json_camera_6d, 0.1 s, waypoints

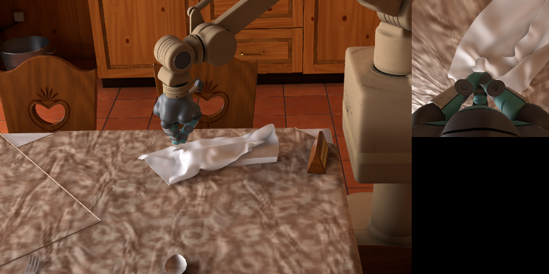R -66 -1 1641, 2 84 54, 48 47 -74, 0, tips 0 -9 119, 8 4 119, -6 4 118. Camera 1603, -5 -88 -47
{"arm": {"position": [-0.066, -0.001, 1.641], "rotation": [0.878, -0.271, 0.393, 0.478, 0.471, -0.742], "gripper": 0.000, "thumb": [0.000, -0.009, 0.119], "index": [0.008, 0.004, 0.119], "middle": [-0.006, 0.004, 0.118]}}

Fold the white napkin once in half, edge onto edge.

{"arm": {"position": [-0.068, -0.003, 1.640], "rotation": [0.878, -0.271, 0.394, 0.478, 0.471, -0.742], "gripper": 0.020, "thumb": [0.000, 0.014, 0.098], "index": [-0.017, -0.010, 0.091], "middle": [0.020, -0.011, 0.084]}}
